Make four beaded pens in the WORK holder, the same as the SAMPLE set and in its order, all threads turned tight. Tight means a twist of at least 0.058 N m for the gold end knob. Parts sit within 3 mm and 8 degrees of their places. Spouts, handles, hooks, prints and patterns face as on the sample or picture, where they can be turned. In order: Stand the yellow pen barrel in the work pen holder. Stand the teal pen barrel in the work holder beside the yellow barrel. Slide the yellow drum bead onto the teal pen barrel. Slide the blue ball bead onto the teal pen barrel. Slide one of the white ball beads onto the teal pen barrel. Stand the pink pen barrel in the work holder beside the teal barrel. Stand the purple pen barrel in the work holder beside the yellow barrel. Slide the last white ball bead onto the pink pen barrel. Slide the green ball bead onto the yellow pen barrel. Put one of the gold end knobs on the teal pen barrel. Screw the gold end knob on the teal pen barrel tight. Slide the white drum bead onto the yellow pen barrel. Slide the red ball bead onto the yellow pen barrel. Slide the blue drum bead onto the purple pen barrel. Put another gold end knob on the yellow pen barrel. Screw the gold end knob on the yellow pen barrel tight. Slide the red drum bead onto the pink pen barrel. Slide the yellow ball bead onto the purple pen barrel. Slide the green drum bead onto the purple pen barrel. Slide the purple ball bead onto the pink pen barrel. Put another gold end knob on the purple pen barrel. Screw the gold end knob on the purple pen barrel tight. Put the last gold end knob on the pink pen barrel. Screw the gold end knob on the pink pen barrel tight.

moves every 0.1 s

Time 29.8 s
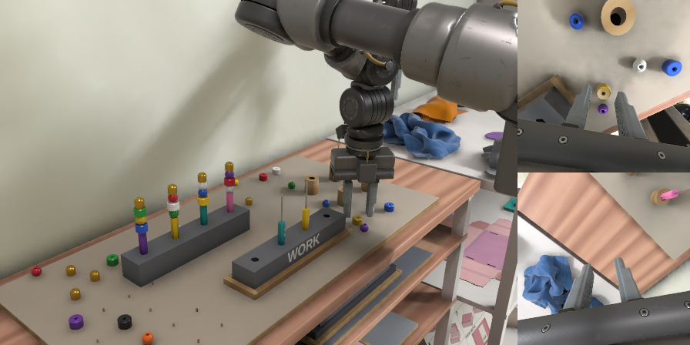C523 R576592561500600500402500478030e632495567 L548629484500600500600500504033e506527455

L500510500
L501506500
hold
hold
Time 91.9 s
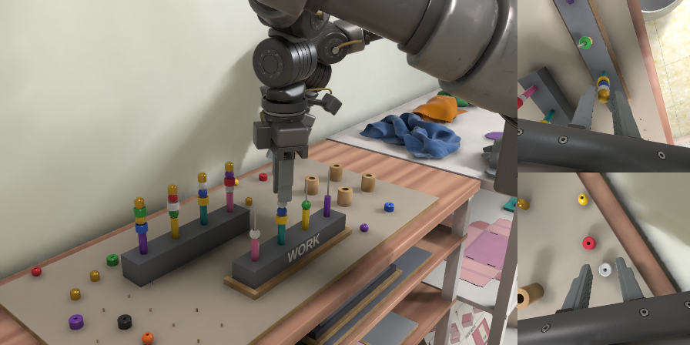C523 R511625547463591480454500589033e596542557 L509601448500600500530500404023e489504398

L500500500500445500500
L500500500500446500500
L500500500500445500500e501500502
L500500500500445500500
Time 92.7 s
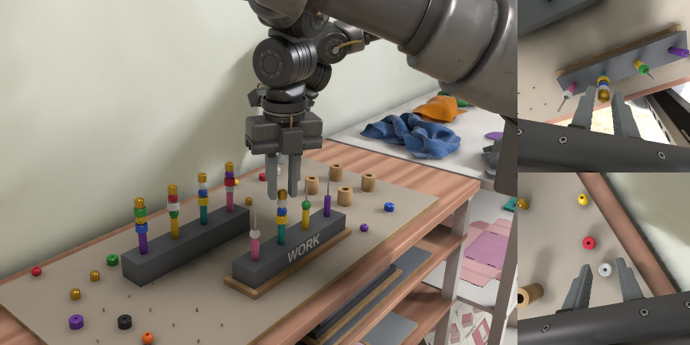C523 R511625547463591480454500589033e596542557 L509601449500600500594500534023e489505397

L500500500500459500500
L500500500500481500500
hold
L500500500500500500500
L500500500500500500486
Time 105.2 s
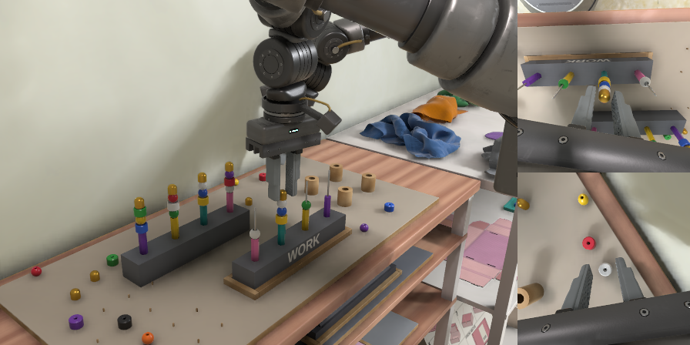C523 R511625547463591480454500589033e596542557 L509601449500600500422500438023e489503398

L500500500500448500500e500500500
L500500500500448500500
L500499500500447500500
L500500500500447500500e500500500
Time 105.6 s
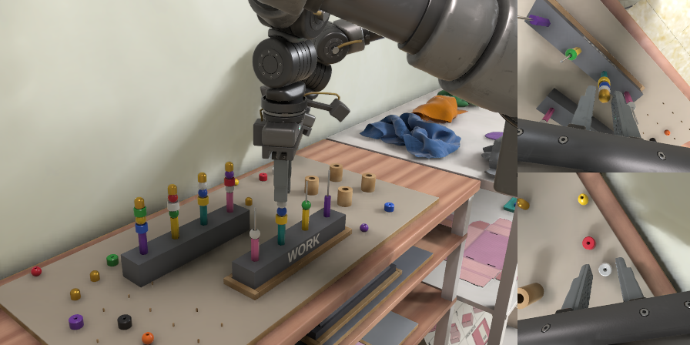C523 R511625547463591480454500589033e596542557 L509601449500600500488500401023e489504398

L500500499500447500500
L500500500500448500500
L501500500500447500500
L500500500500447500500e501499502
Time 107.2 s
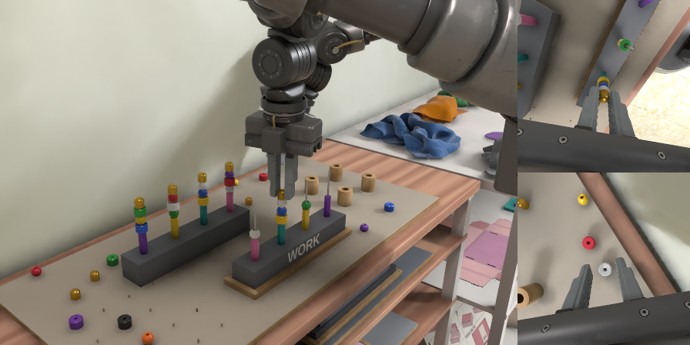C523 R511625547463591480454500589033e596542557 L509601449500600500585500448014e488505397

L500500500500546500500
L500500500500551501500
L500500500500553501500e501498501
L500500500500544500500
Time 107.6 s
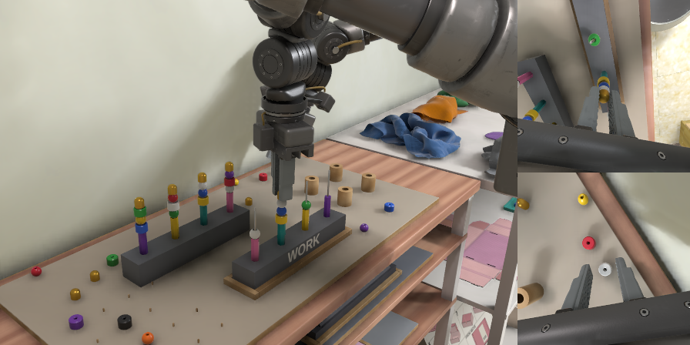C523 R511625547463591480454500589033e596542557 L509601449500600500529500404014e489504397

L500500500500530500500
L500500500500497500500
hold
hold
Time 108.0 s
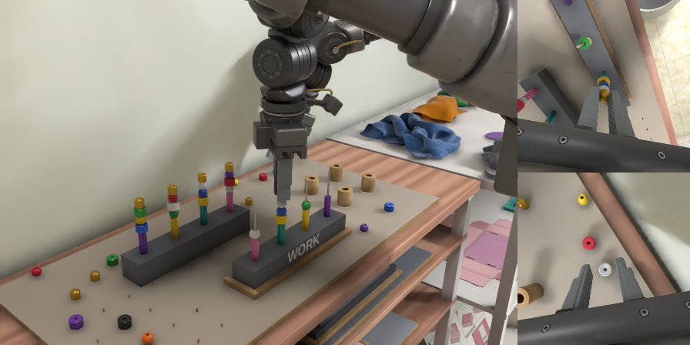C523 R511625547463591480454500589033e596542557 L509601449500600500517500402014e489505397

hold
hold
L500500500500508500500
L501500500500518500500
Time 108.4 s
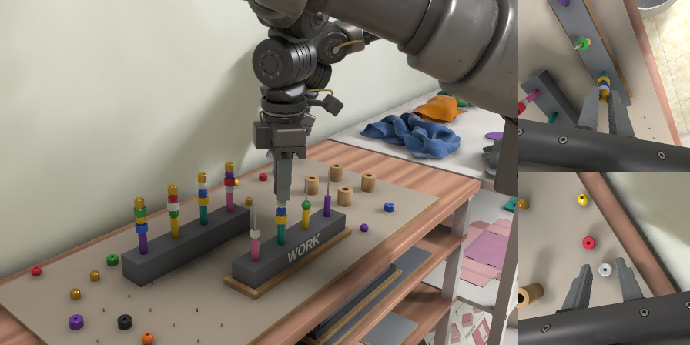C523 R511625547463591480454500589033e596542557 L509601449500600500509500400014e489505397

L501500500500533500500e502496502
L500500500500543500500
L500500500500494500500
hold
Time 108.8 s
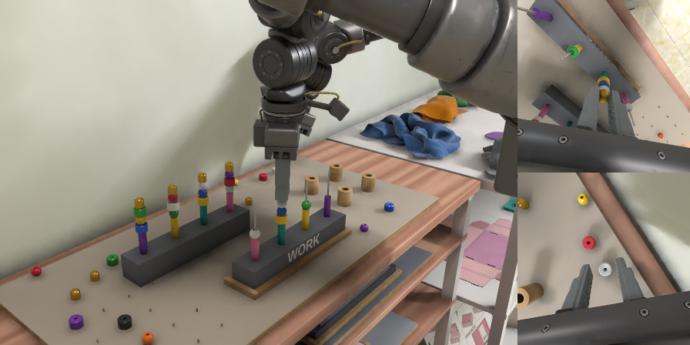C523 R511625547463591480454500589033e596542557 L509601449500600500495500400014e489504398

hold
hold
hold
L501500500500508500500
L500500500500518500500
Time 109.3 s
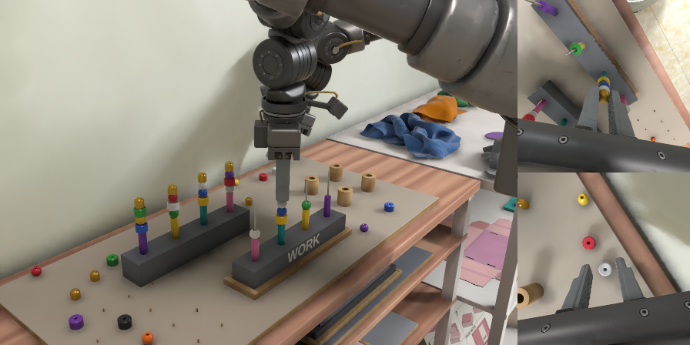C523 R511625547463591480454500589033e596542557 L509601449500600500492500400014e489505397

L500500500500533500500
L500500500500545500500
L500500500500551500500e501497501
L500500500500481500500
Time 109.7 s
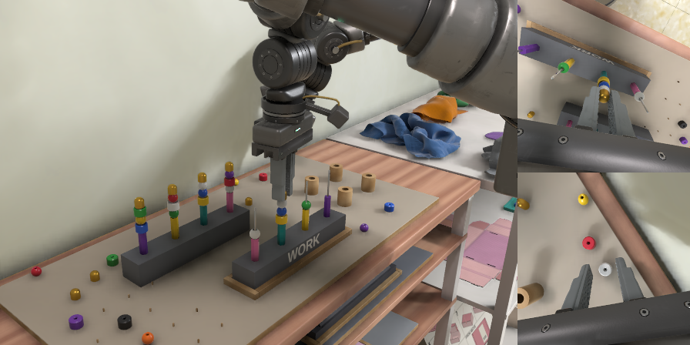C523 R511625547463591480454500589033e596542557 L509601449500600500437500422014e489504397

hold
hold
hold
hold
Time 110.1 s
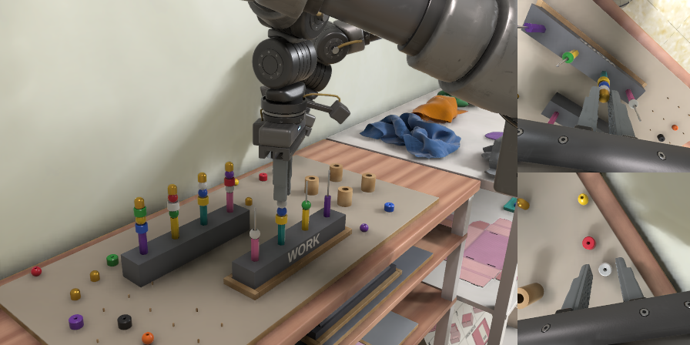C523 R511625547463591480454500589033e596542557 L509601449500600500469500405014e489505397

R500505500 L500500500500505500500
R500510499 L500500500500509500500
R500514499 L500500500500507500500
R500513500 L500500500500503500500
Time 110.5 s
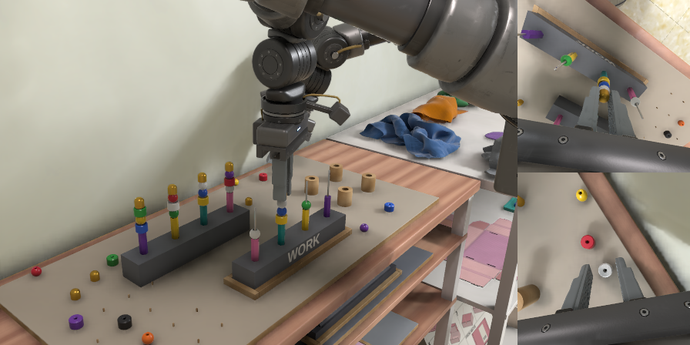C523 R511629547463591480454500589033e596545556 L509601449500600500461500408014e488505397

R500510500
R500506500
hold
R500500500
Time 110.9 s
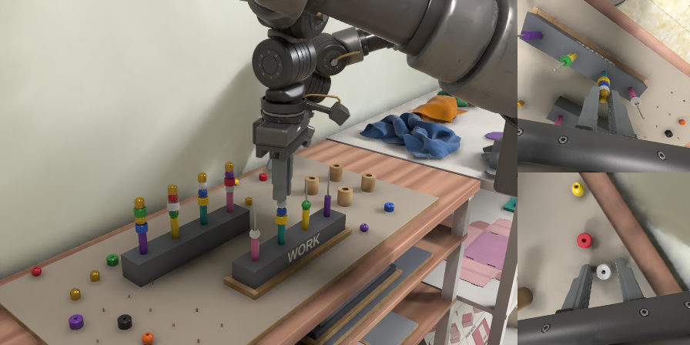C523 R511632547463591480454500589033e595547556 L509601449500600500460500408014e488505397

R500500500500500500482 L500500500500500500511
hold
hold
hold
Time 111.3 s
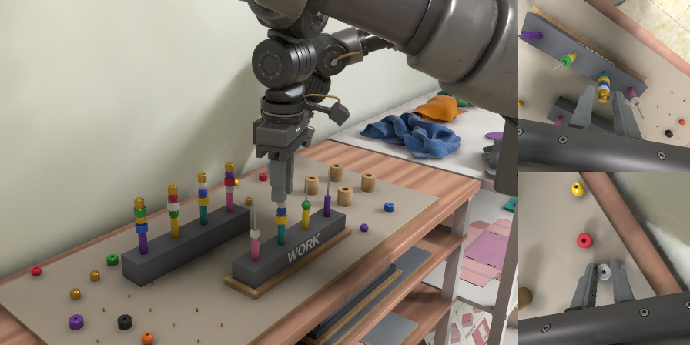C523 R511632547463591480454500589019e595547556 L509601449500600500460500408025e488505397

R500498500 L501500500500496500500
R500492499 L501500500500478500500
R501486497500500500494 L500499500500458500500
R503483487 L500499500500447500500e500500499
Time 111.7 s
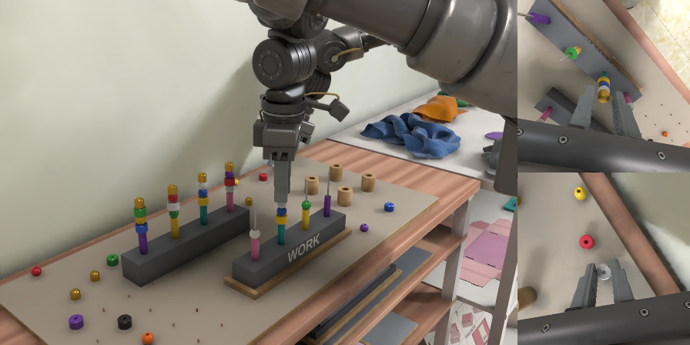C523 R511629546463591480454500589019e596545556 L509601449500600500491500400025e488506397

R504482477500499500500 L500500500500445500500
R505481470 L501500500500446500500
R506482467500499500500 L500498499500449500505e501498500
R506484465500499500500 L499490498500466500500
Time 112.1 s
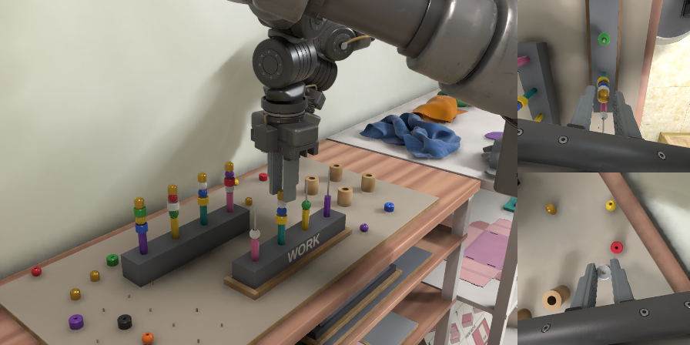C523 R512621535463591480453500588019e597540557 L509601448500600500564500423025e488505397

R506484464500498500500 L496482496501482499500
R506484465 L486482487502488498500
R505483464 L473487477504486497500
R505485463 L463495471505484497500
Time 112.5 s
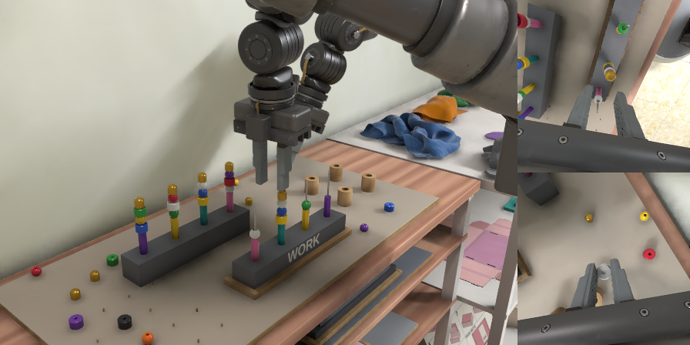C523 R514614520463591480451500587019e595535556 L503594444502600504581500441030e489504384

R505485463500499500500 L457501470505482497500e504516451
R506486465 L454505474504482498500
R506485465499498500500 L453506479505482499500
R507486465 L452509483505482499500
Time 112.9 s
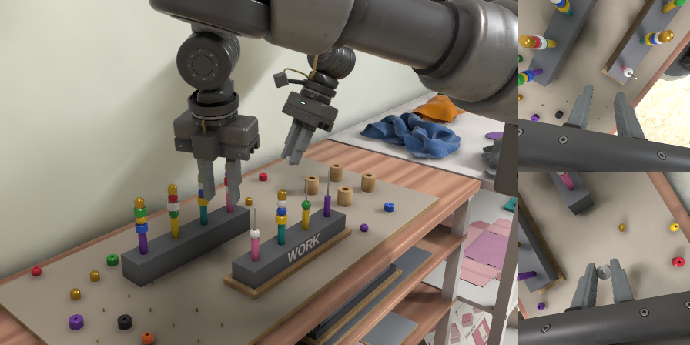C523 R516608504463591479450500587019e592532551 L483595433505599512594500465030e490512366

R506486464 L450511486505482499500
R506487464500499499500 L448512490505482500500
R506487465 L448513493505482500500
R506487465500499500500 L448514497506481501500
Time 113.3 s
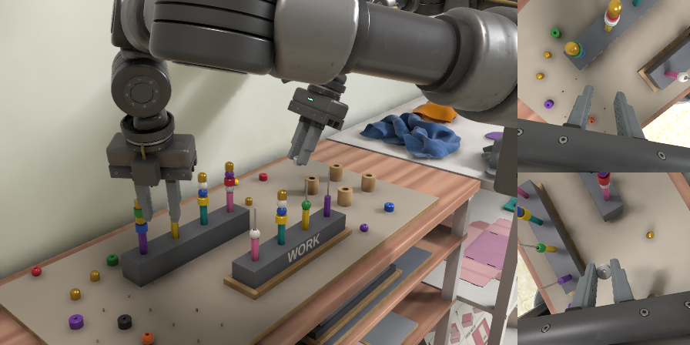C523 R518602488464591478449500586019e587528545 L461601428503598521600499492030e489519362

R506487465500499500500 L447514502506481501500e492519511
R506487463500499500500 L447515505506481502500e490521517
R506488464500499500500 L448517508505482502500
R505489467500499500500 L448517513505482502500
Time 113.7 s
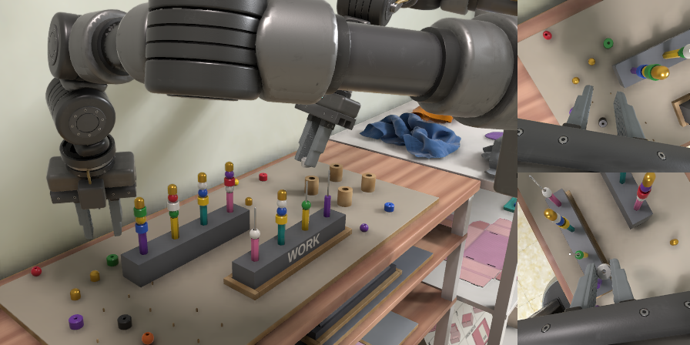C523 R520597472464591478448500585019e582524536 L438607430495596528598499519030e486526369

R505491471500499500500 L448518517506481503500
R504496479 L450519520505481504500
R503498485499499500500 L453521521505482504500
R501500492 L459522522505484503500
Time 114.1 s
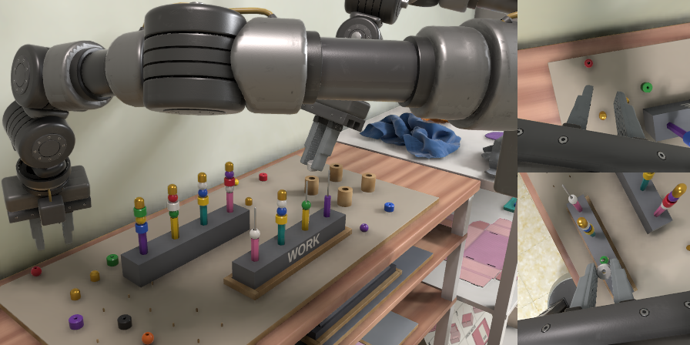C523 R521594462464591478447500585019e579522529 L417615437484593533589500545030e482535385

R501500498 L467523521504485503500
L478520517503489503500
L488517511502492503500
L495509506
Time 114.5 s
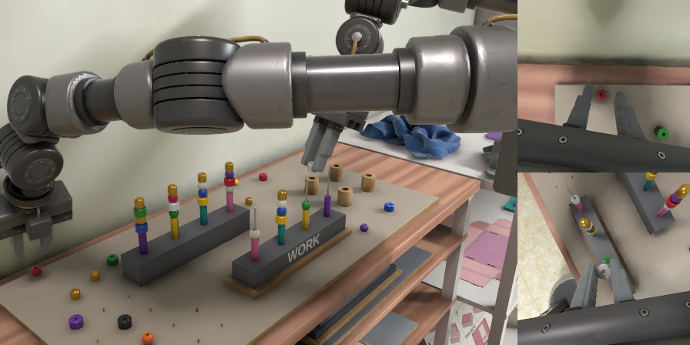C523 R521594462464590477447500584019e579522529 L407624443475591533580500560030e482544398

hold
hold
hold
hold
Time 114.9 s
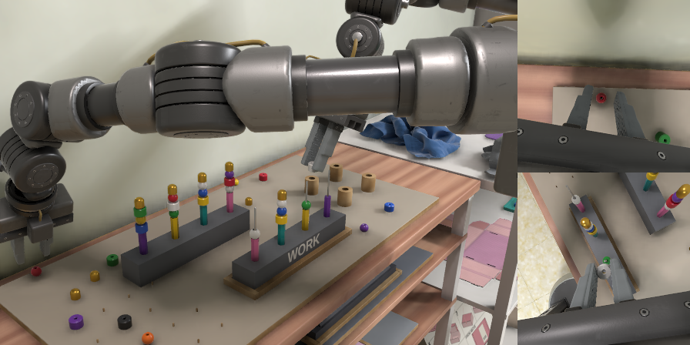C523 R522594462464590477447500584019e579522529 L407625444474591533580500560030e482545399

L501500501
L501500502
hold
hold
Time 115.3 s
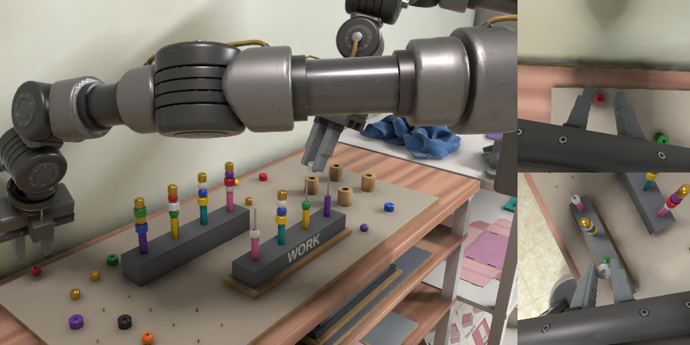C523 R522594462464591477447500585019e579522529 L407625445474591534580500560030e482545399

hold
R494501497501500500500 L501505499
R490503494 L501511497500499500500
R492505495 L500514497
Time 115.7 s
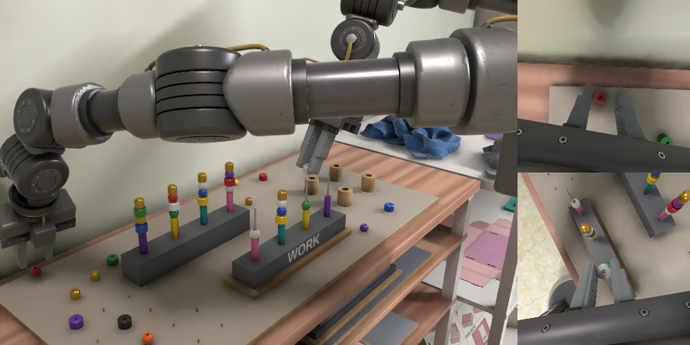C523 R519595460464591478446500584019e578522526 L407628444474591533579500561030e482546399

R497506498 L499514499
R500506500 L500510501
R501506501 L501505501500500500500
R501507501 L501502500
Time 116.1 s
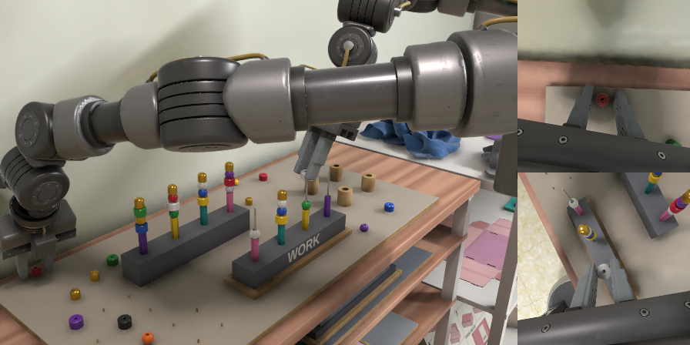C523 R518598460464591478447500585019e577524526 L407631444474591533579500561030e482550400

R501508500
R501511500
R500515500
R500518500
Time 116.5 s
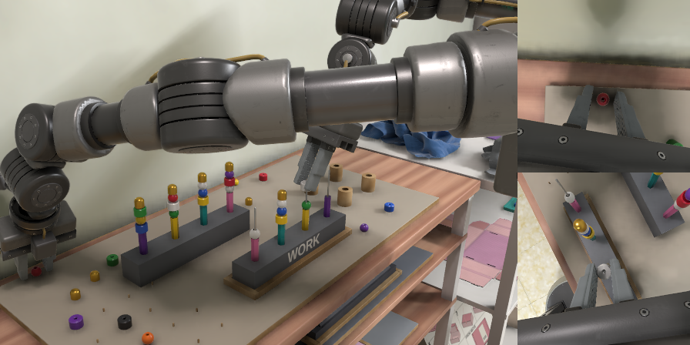C523 R518603460464591478446500584019e576527526 L407632444474591533579500561030e482550400

R501517500
R501511500
R500505500
hold
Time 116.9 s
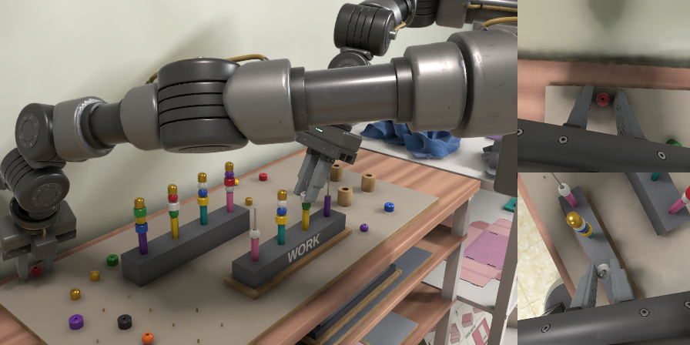C523 R519608460464591478447500584019e576531526 L407632444474591533579500561030e482550400

hold
R501500500500500500510 L500500500500500500480
hold
R500500500
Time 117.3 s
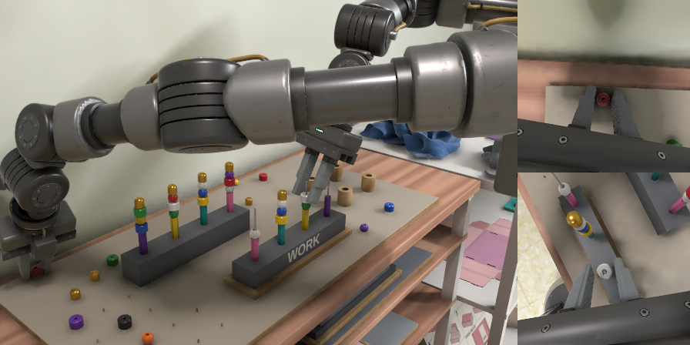C523 R519608460464591478446500584029e576531526 L407632444474591533579500561017e482550400

hold
hold
hold
R500498500 L501498500500500500494
R501490500 L501489501500502500500
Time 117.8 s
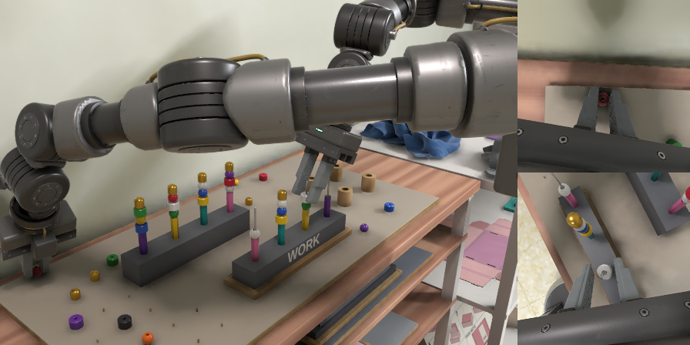C523 R519607460464591478446500584029e576531526 L407631444474591533579500561015e482550400

R501480501501500499504 L502478501500505500500
R504469503502499498500 L507466501500510500500
R510463507502499497500 L514459502500513500500e499468480
R522472517503499496500 L523456505500516500500e501464475
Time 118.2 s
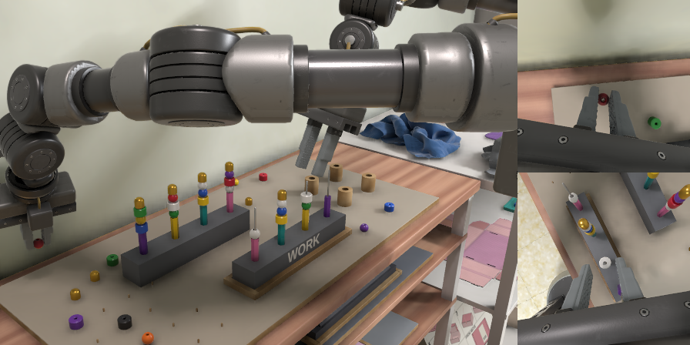C523 R521594462468592480446499584033e577522526 L411617445479591537588500548015e482540395

R534486528503498495500 L532457507500517499500e502465470
R539503533503498495500 L540462509500518499500
R539515534503498495500e515501529 L545467511500518499500
R537524532504498495500 L548473511500518499500
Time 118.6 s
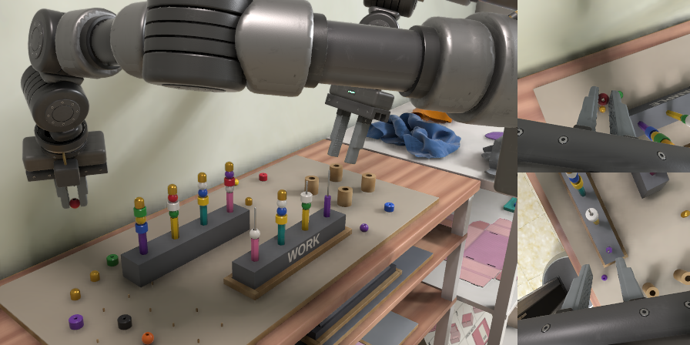C523 R538596476475595483443499582033e584519537 L428601448490591541597500524015e483527382

R535526530504498495500 L550477510500518500500
R534529529503499495500 L552480510500518500500
R534531529503499495500 L553483511500518499500
R533532529503498495500 L554486512500518499500e505491487
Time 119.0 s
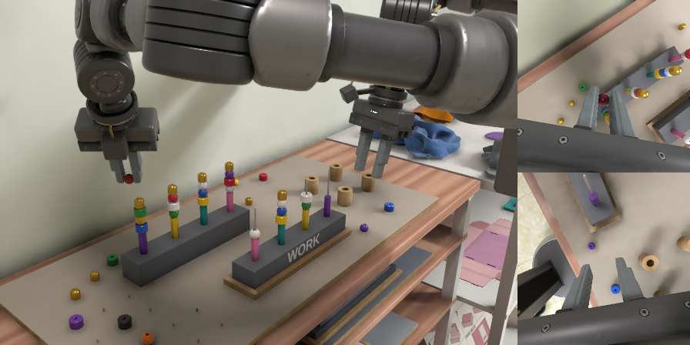C523 R553609488482597487441500581033e590525548 L451593452500591542600501497015e485523372

R532532527503498495500 L554488511500518499500e505489490
R528531523503498496500 L555490511500518499500
R524528519503499497500 L556492510500518499500
R518522515503499497500 L556494511500518499500
